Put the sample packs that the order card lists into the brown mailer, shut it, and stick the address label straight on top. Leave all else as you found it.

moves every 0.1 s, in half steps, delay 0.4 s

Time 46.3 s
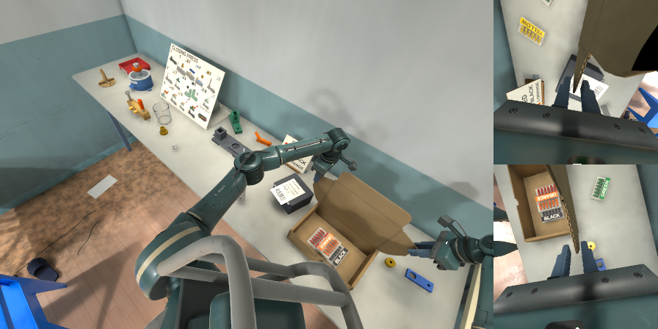C550 R644675312472591531574500567019e614635236 L581674380500600500426500433019e510630358

L498500499500498500500
R498500499500506500500 L497500497500492500500
R495500497500514500500 L495500495500486500500e490496506
R489500493500524500500 L494500492500478500500
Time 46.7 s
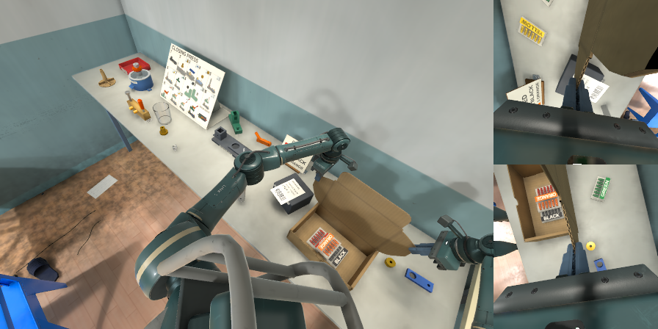C550 R644675312472591531574500567002e614635236 L581674380500600500426501433003e510630358

R486500490500530500500 L491500487500470500500
R482500491500534500500 L490500485500464500500
R482500491500538500500 L490500483500462500500
R481500493500538500500e506502454 L492500483500462500500
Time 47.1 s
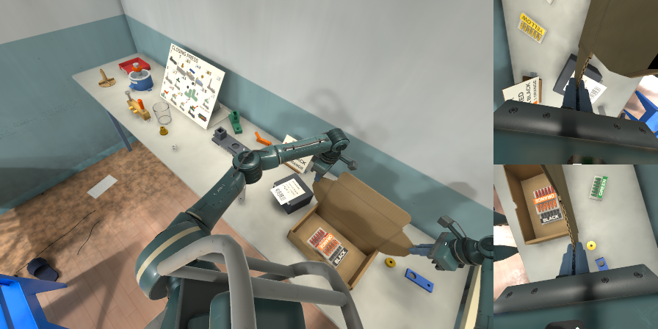C550 R644675311474591533579500562002e615636233 L580674379500600501431501428003e509630359

R481502495502538501500e505498458 L492500481500462500500
R480502497499538502500 L492500481498462499500
R480500497499538502500 L495500480498462499500
R480502499499538502500 L497500479498462499500
